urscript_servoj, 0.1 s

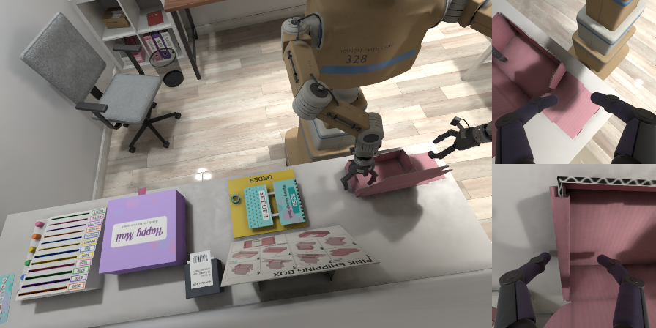R joints 93 8 -112 80 -60 -9 71, 488 -107 827, 28 7 -96, -2 100 7, 75, tips 0 -46 146, 0 45 146. L joints 99 24 -110 71 -68 39 94, 417 171 904, -27 -39 -88, -70 71 -10, 46, tips 0 33 134, 0 -30 131. Torso joints 482. Base. Camera 789 -488 1767, -45 -5 -89, 13 98 -12
servoj([1.6283, 0.1450, -1.9609, 1.3888, -1.0398, -0.1486, 1.2370]) # right
rq_move(104) # right
set_thumb([0.000, -0.046, 0.146]) # right
set_index([0.000, 0.045, 0.146]) # right
servoj([1.7326, 0.4226, -1.9245, 1.2464, -1.1887, 0.6892, 1.6392]) # left
rq_move(161) # left
set_thumb([0.000, 0.033, 0.134]) # left
set_index([0.000, -0.030, 0.131]) # left
set_torso([0.482])
set_base([0.000, 0.000, 0.0000])

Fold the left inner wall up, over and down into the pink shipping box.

servoj([1.6351, 0.0983, -1.9629, 1.3550, -1.0784, -0.1392, 1.2591]) # right
rq_move(103) # right
set_index([0.000, 0.045, 0.147]) # right
servoj([1.7919, 0.4029, -2.0215, 1.3282, -1.1215, 0.5462, 1.4309]) # left
rq_move(170) # left
set_thumb([0.000, 0.035, 0.135]) # left
set_index([0.000, -0.029, 0.131]) # left
